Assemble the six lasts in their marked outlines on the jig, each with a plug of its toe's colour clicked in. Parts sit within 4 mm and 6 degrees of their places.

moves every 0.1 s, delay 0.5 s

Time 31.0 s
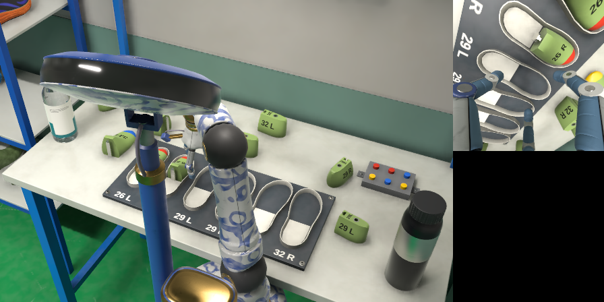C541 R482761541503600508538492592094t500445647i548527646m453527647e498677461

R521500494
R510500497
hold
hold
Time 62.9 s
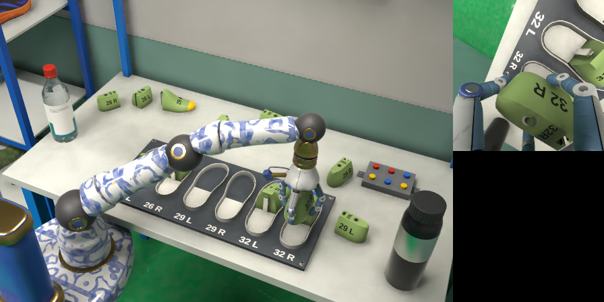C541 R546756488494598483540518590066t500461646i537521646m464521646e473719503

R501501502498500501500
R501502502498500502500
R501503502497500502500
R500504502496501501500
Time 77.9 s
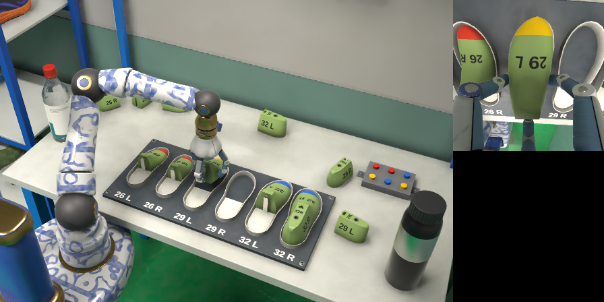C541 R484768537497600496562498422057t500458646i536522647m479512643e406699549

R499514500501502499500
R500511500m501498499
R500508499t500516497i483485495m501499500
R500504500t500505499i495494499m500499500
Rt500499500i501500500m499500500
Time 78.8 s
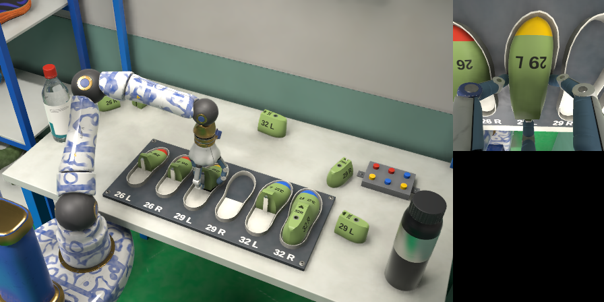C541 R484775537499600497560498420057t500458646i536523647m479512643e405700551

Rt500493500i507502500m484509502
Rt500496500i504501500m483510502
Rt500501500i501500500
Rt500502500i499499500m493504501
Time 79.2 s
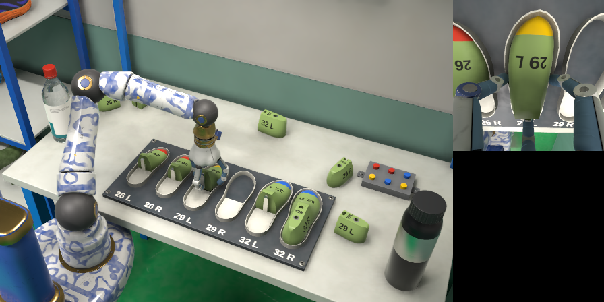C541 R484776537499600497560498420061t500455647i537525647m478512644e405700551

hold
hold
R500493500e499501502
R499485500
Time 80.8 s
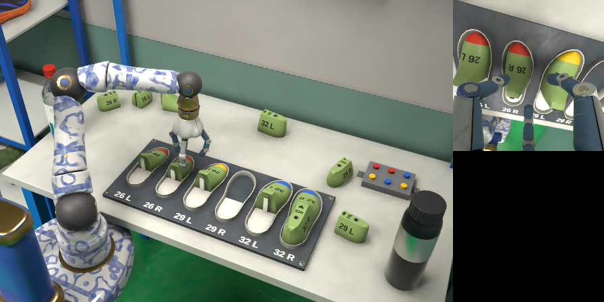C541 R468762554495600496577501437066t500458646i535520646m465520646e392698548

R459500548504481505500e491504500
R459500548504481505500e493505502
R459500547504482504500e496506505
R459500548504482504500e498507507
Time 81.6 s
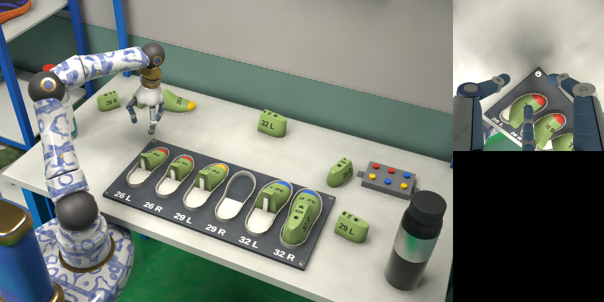C541 R433762594485599497598514487070t500457647i537522647m462521646e377700547

R460500549506482505500
R461501548506482505500
R465501543506484504500
R470502537505486504500
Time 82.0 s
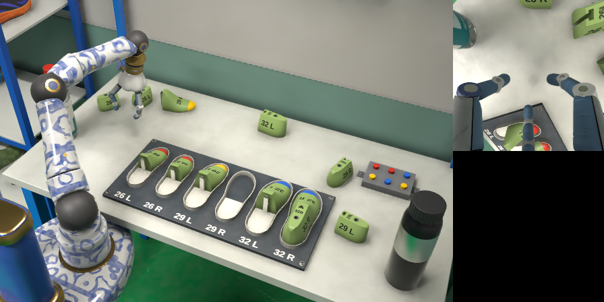C541 R415762614481598497597519515070t500457647i537522647m462521646e377704551

R479505526504490503500
R488508516503494503500
R495505508502498502500
hold
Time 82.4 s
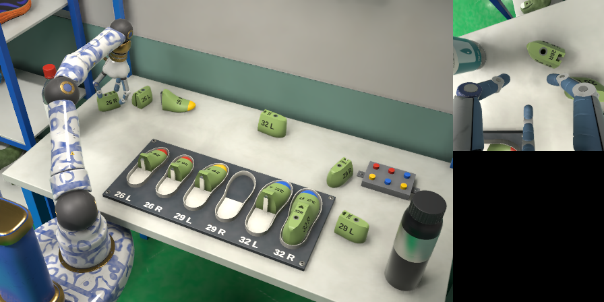C541 R397762634476597498588523541070t500457647i537522647m462521646e382712559

hold
hold
hold
hold
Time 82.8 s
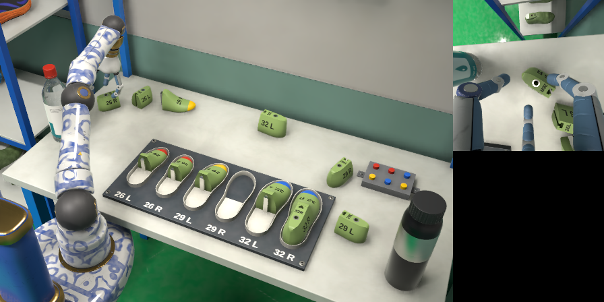C541 R389765643473596498581524553070t500457647i537522647m462521646e390722566

R499507500
R498515501
R497521502e487506501
R498524502
R498523502
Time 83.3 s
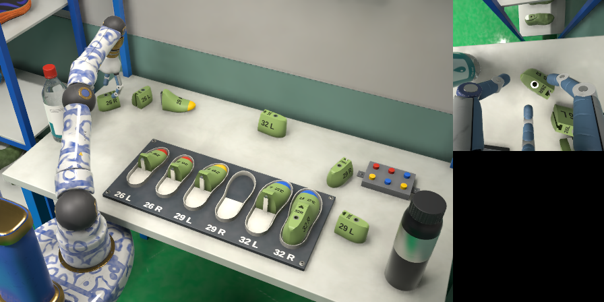C541 R389765643473596499581524553070t500457647i537522647m462521646e391722566

R499520500t500502500i498499500m502499500
R500514500t500504499i495497499m505497499
R500509500t500502500i499499500m502499500
Rt500505499i494496499m506497499
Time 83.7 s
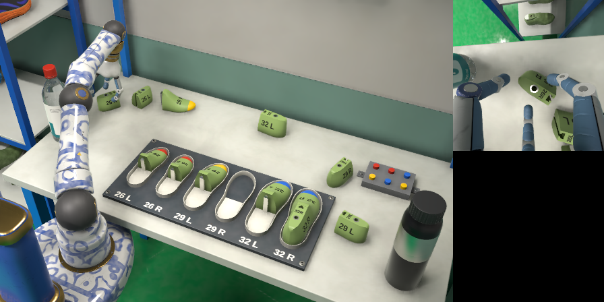C541 R388770644473596499581524553070t500457647i537522647m462521646e388723566

Rt500499501i501501501m499501501
Ri502501500
R500500500t500504501i497498501m503498501
Rt500511500i495497500m509495500
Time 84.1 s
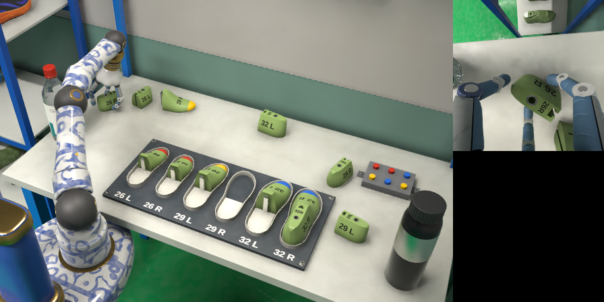C541 R388778644473596499581524553069t500458647i537521647m463521646e384725567

Rt500508500m506497500
Rt500503500i499500500m500501500
Rt500507498i489494497m509495497
Rt500514495i480489493m519489493
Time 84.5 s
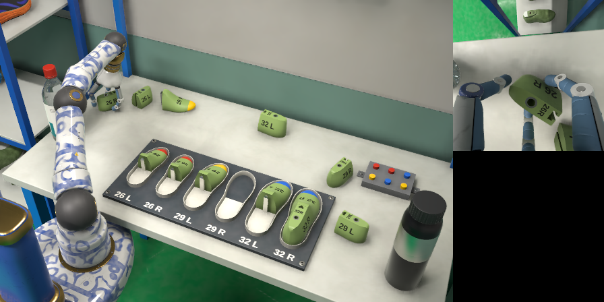C541 R388780644473596499582524553064t500459647i535520647m465520647e384725567

Rt500519492i473485488m526485488
Rt500518493m525487489
Ri475486489
Rm524489490
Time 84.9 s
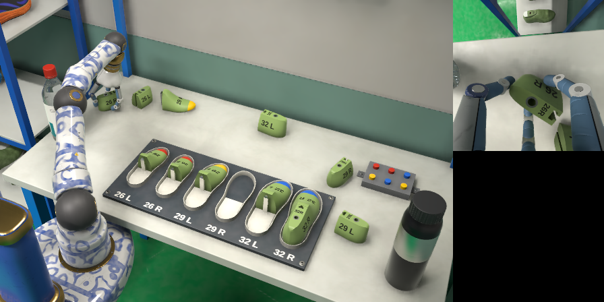C541 R388780644473596499582523553056t500466647i533519647m468518647e384726567

hold
hold
R501493499
R502484496500499500500m525490490
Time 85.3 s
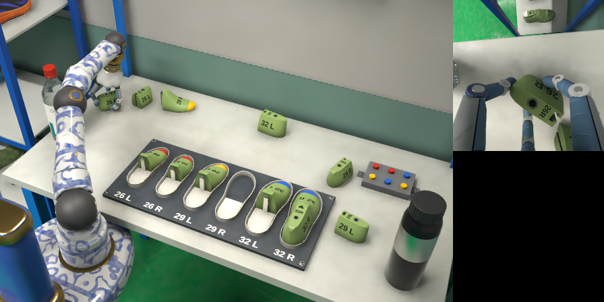C541 R388780644473596499582523553051t500469646i531518646m470516646e384726567

R507470488500498500500
R513458478500497500500
R521457465500494500500e492468479
R527463454500493500500t500514495i474486489m525491490
R531477447500492500500
R533489444500491499500
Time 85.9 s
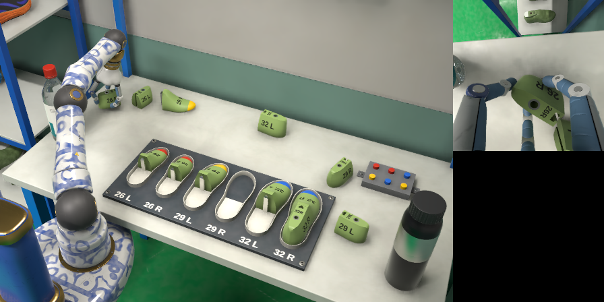C541 R388776643473596499581523554049t500470645i531517646m471515646e384724566

R534496443499491499500i474487489m525492490e492472471
R534499442499491499500e496475473
R534500442499491499500e500477474
R534500442499491499500e504478474
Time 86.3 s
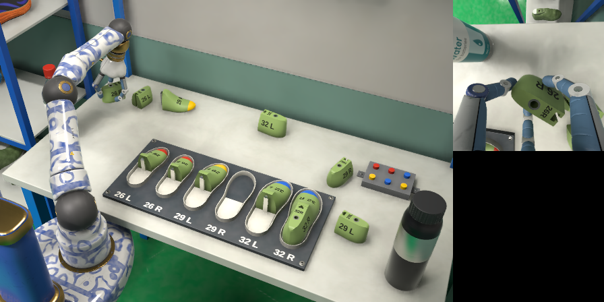C541 R396761631473596498577523559049t500470645i531517646m471516646e382711558

R534499443499491499500e508479475
R534499443498491499500i473487489m526493490e511480475
R534500443499491500500e513482475
R534500443499491500500e514483475
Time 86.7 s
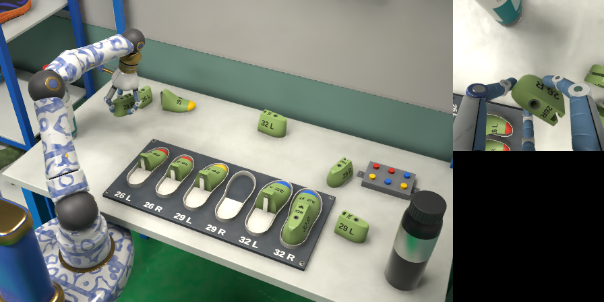C541 R412758604474596495569522569049t500470645i531517646m471516646e378698545

R534500443499491499500i474488489e516484475
R534500444499491499500e517486475
R534499443499491500500e518488476
R534499444499491500500i472488488
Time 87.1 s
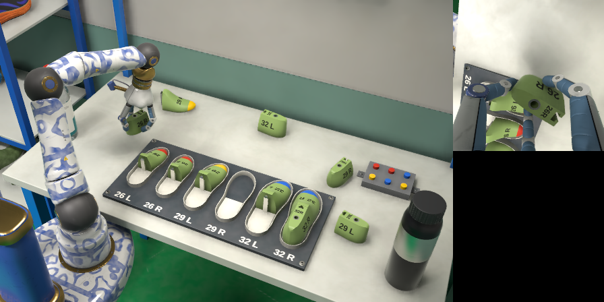C541 R426758580475596491559522577049t500470645i531517646m471516646e381688533

R531500449499491499500
R527500456499493499500
R519499469499495500500t500512496i473489489
R512499481499497500500
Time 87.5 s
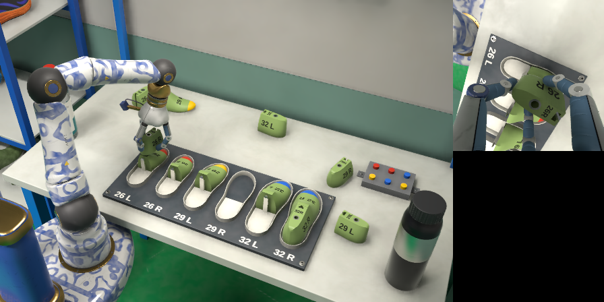C541 R441758557476596489549522584049t500471645i531517647m471517646e388681522

R506500492499498499500
R502500497
hold
hold
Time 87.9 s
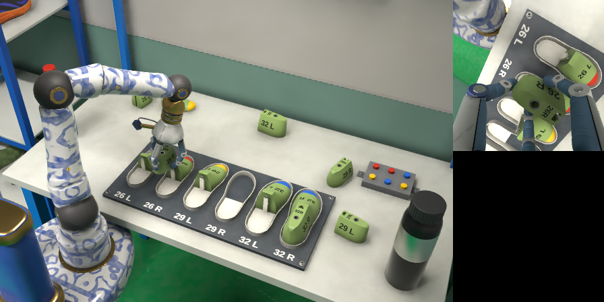C541 R453758537477596486540523589049t500471645i531518646m471517646e396677512

R500502500502501497500
R499506499504502495500
R499507499t500511496m527493490e493499495
R500506500e500499495
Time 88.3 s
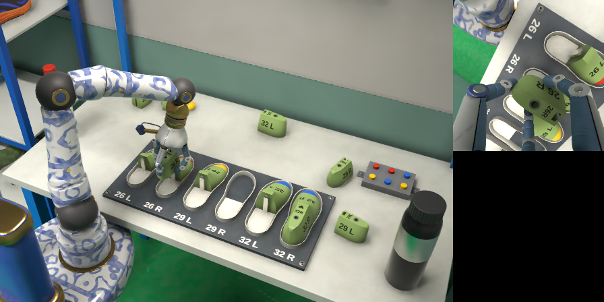C541 R455758533478596484537523590049t500471645i531518647m471517646e398677510

R501504501e503499496
R501502502
R501501502
R502502502
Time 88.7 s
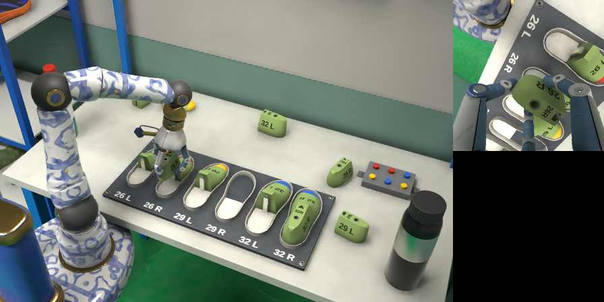C541 R455760533482598488540518590049t500471645i531518647m471517646e395677509

R501502502499500500500i472490489
R501503502
R500504501499500501500
R500504501
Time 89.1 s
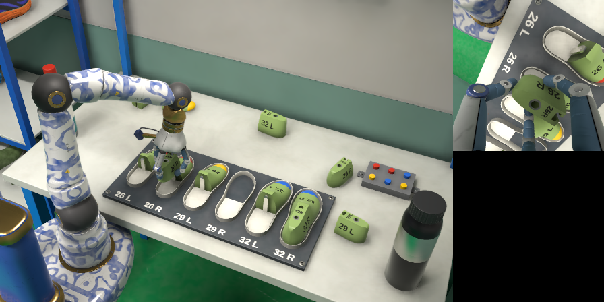C541 R455762533482598488540518590050t500471645i531518647m472517646e396676508

R500503501t500511497
hold
hold
hold
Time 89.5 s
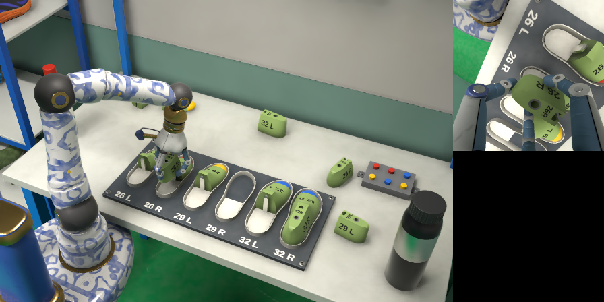C541 R455763534482597487540519590050t500471645i532517646m472517646e398676507

R500504501497500500500t501514495i464487482m530491487
R500508502495500501500i463486481m531490486e504503512
R500512502495501501500i466488484
R500514501496501501500i467489485
R500515501
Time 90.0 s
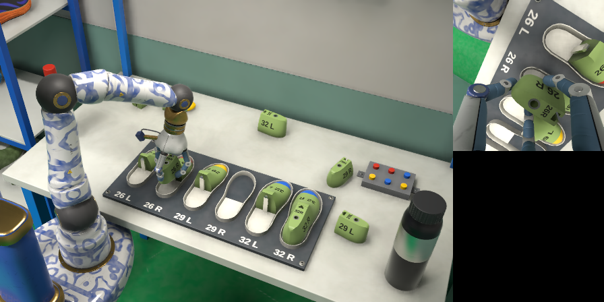C541 R455764534481597487540520590050t500470646i532517646m472517646e399676507

R501515500
R500512500499500500500i467490486m531492487
R500510501t501515494
R500507501
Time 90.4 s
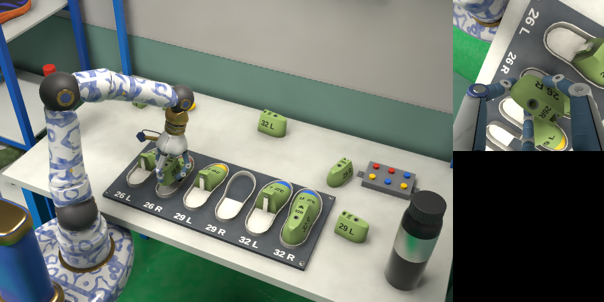C541 R455766534480596482540525588049t500470646i531517646m471516646e400677511

hold
R500502501
hold
hold
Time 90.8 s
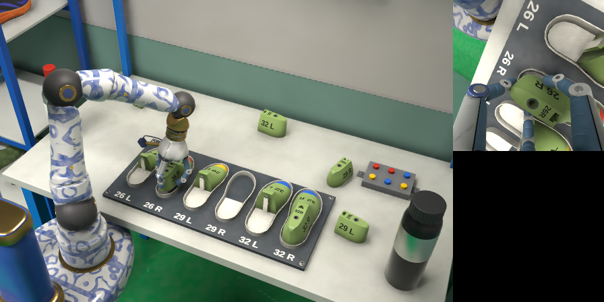C541 R455772534480596481540526588049t500470646i531517646m472516646e400679517

hold
R500499500t500507498i483494495m516494495
R501498500t500499500i499500500m501500500
R501497500i501500500m499500500
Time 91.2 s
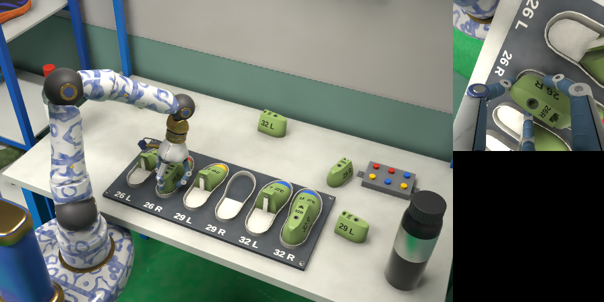C541 R455774534480596480540527588050t500470646i531517646m472516646e400679518

R500495500t500499500i501501500m499501500
R500489500500500500500t500499500m499501500
R500482500501500499500t500498500i500501500m499501500
R500482499503500496500m500501500e505489459
R499489497505500495500i499500500e527488425
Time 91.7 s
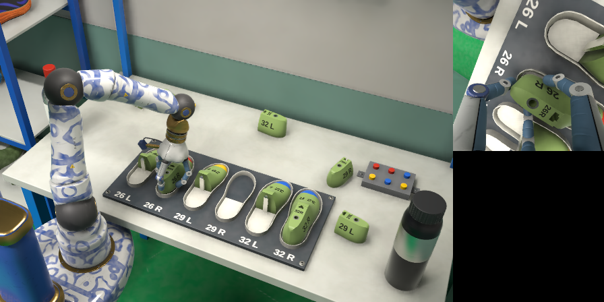C541 R455774534480596480540527588052t500468647i533517646m471516646e400679518

R501492497507500493500t500498500i498500500e540496408
R504489498509500491500t500498500m499500500e531505418
R502488500509500490500e515509440
R500489500509500491500t500499500m499501501e503508455
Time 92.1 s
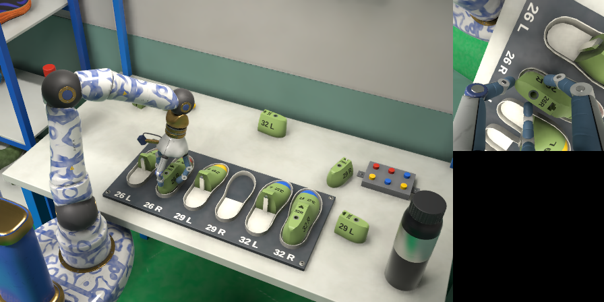C541 R456769534481596481540526588055t500466647i533518646m469517646e400678514

R506492499507500493500e498504476
R513497501e498500499
R516501502
R513503502
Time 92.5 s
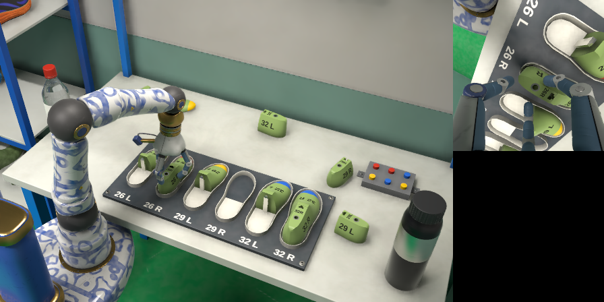C541 R456764534492599492542511590056t500464647i532518646m469518646e412676481

R508504500
R503508500
R501508500
R500507500
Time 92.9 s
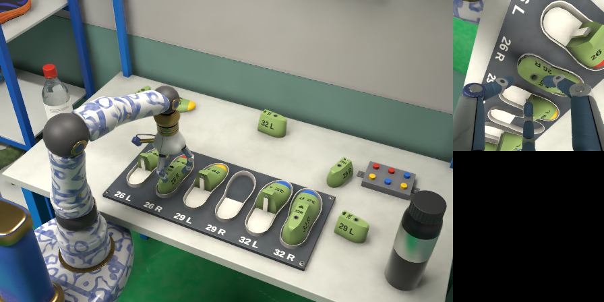C541 R460761534500600500543500590057t500463647i532518646m468519647e412678470

R500505500
Ri501500502
hold
R500504499
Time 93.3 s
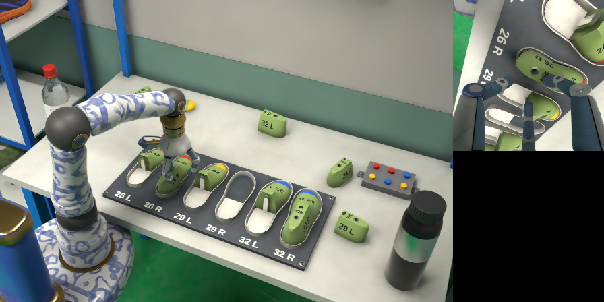C541 R463763534500600500543500590057t500463647i532518646m468519647e412677475

Ri501501503
R500499502499501500500
R500492506499502500500t500499500i502501503
R498490517500505499500t500494500i508505502m495503500
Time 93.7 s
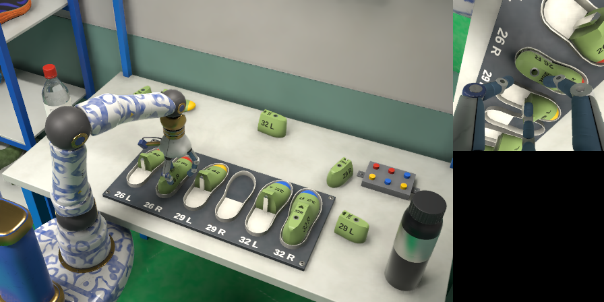C541 R463764535500600501543499590057t500463647i531518645m468519647e412677475

R495492529501509499500t500488500i510506499m490506500
R493496541501514499500t500487500i511506499m488507500
R491498552502518499500
R490499559503520500500i504502499
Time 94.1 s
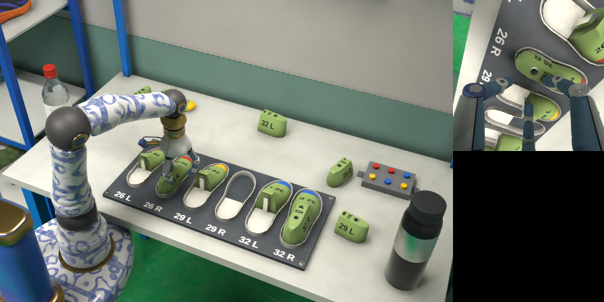C541 R463764535500600501544499590057t500463647i532518647m468519647e412677475

R490499561503520500500
R490500563503520500500
R490500562503520500500e481516557
R490500562504521500500e484519553
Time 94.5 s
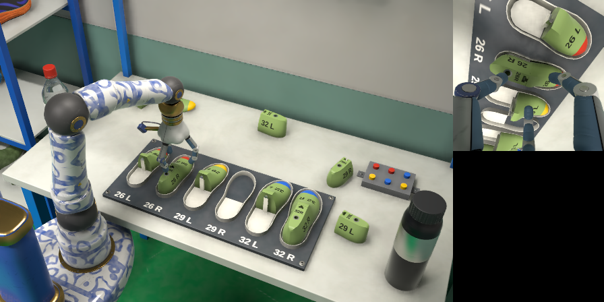C541 R461761549501600502557498582080t500451647i542524647m459524647e409675486

R490499562504521500500
R490499562504520501500
R490500562504520501500
R490500562505520501500
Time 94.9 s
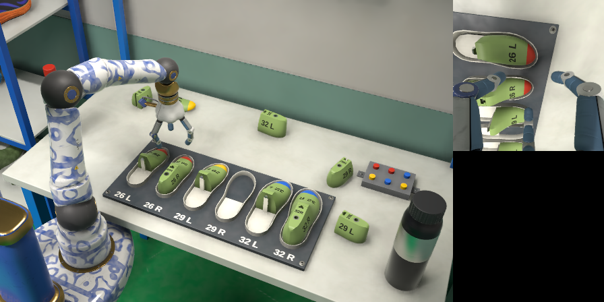C541 R456761574502600504578496562086t500449647i544525647m456526647e400678513

R490499562505521501500
R491499562504521501500
R491499563504520501500
R491499558505519501500
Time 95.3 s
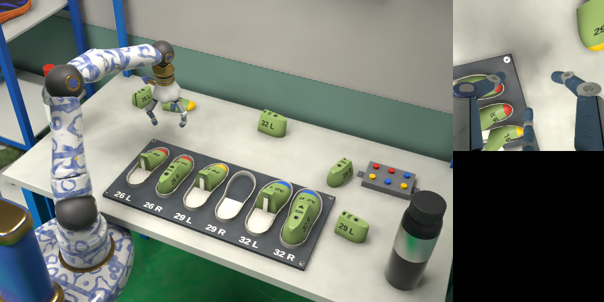C541 R452761597503600507592494539086t500449647i544525647m456526647e395687535

R492499550505517501500
R494501537504512501500
R497505525503508501500
R499504514502504501500
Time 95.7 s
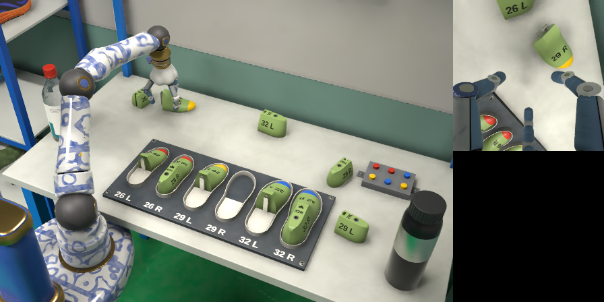C541 R447761627504599510600495507086t500449647i544525647m456526647e397701552

hold
hold
hold
R500501500
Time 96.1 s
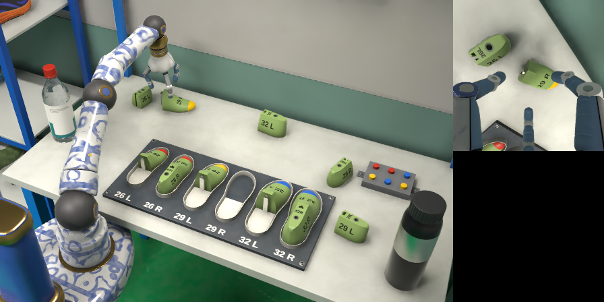C541 R444762645506599514599496485086t500449647i544525647m456526647e407717563

R499508500498500500500
R498516501497500501500
R498524502496500501500
R498527501495500501500
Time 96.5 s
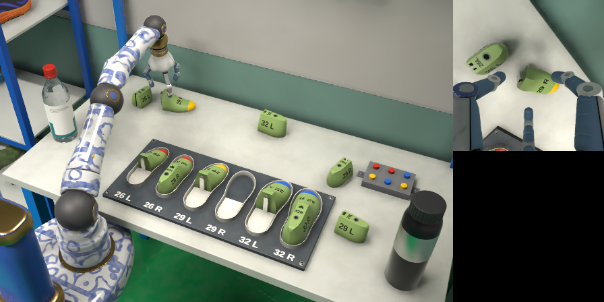C541 R444763648506599515598497483086t500449647i544525647m456526647e412722565

R498527500
R499523500499500501500t500502500i498499500m501499500
R499515499t500504500i495497500m505497500
R500510500t500501500i498499500m501499500
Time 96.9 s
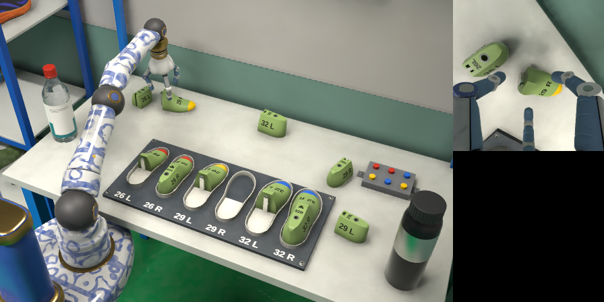C541 R443767648505599512598497483086t500449647i544525647m456526647e412724566

R501505500
Rt500499500i501501500
hold
R500500500t500503500i497499500m502499500
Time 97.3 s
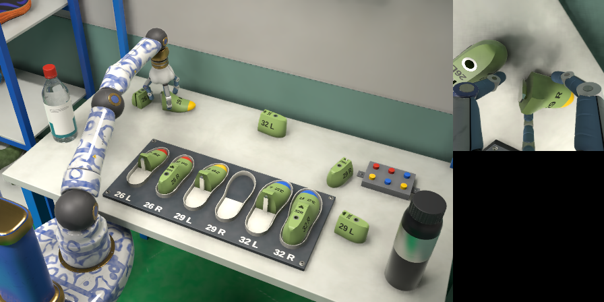C541 R442778648504600508599498483085t500450647i544525647m456525647e411728568

Rt500508500i492496500m507496500
Rt500512500i490494500m510494500
Rt500512500i490494500m510494500
Rt500502500i498499500m502500500
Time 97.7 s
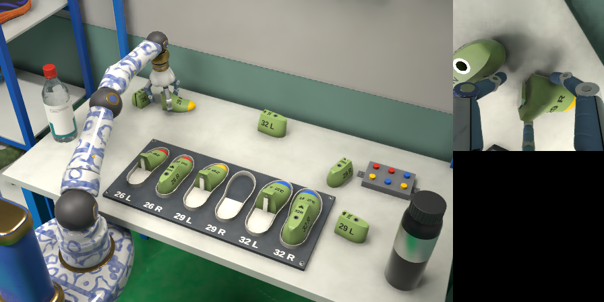C541 R443780648504600508599498483082t500451647i542524647m458525647e410728568

Rt500501499i493498498m507498498
Rt500506498i485494496m515494496
Rt500513496i477489493m523489493
Rt500512496
hold
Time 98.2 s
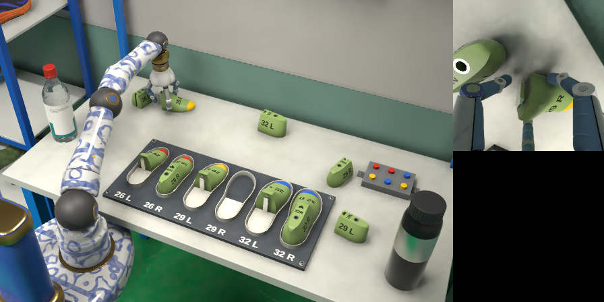C541 R443780648504600508599498483067t500462647i538520647m461520647e410728568

Rt500504499
hold
hold
R500493499
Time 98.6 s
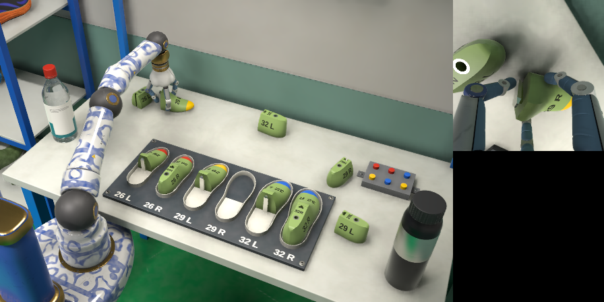C541 R443780648504600508599498483058t500470644i537515646m462516646e410728568

R501485497500499500500m523493494
R506472489500496500500i478494494
R511462479500493500500e496477490
R517461466499490500500m522494494e488466483
